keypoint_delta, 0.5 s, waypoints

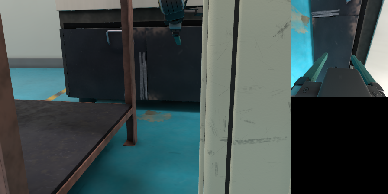R 131 64 1163, 20 43 88, 9 -90 42, 80. Camera 462, -1 27 96, 100 3 0

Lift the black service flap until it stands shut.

done
